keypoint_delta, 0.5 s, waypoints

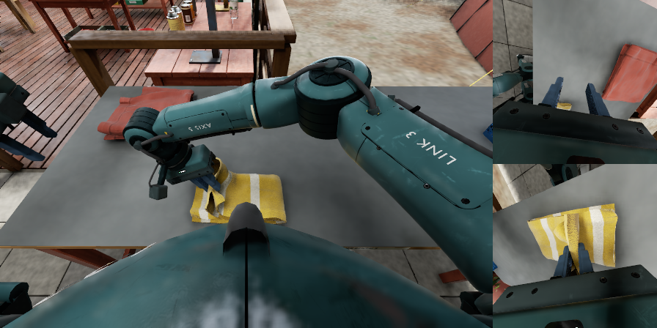R -86 432 265, 43 90 -1, -90 43 0, 13. L -398 284 271, 1 98 17, 0 -17 98, 44. Base. Head 0 52. Camera 1298, 0 79 61, 100 0 0

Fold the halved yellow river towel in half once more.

R492530498493503500504497500 L500500500500500500500500500 E499500
